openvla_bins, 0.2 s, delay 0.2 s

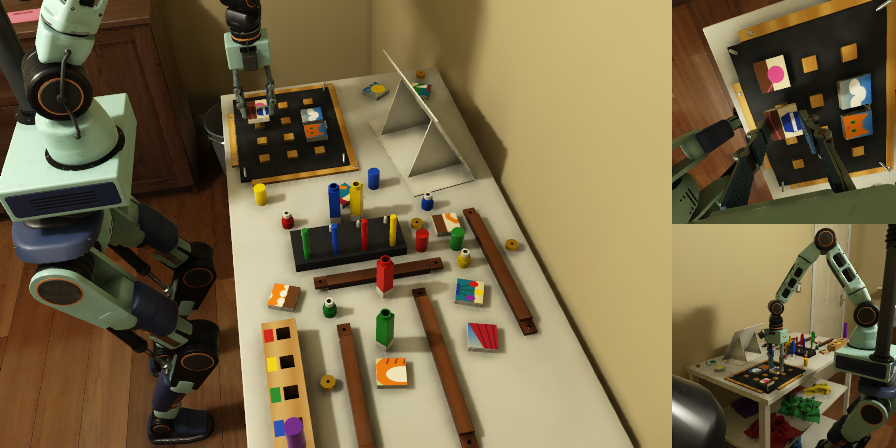R -186 -276 1444, 3 69 72, 98 -15 10, 49. Base. Camera 1730, -4 -68 -73

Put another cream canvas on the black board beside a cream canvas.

128 129 128 127 127 127 76 128 128 128
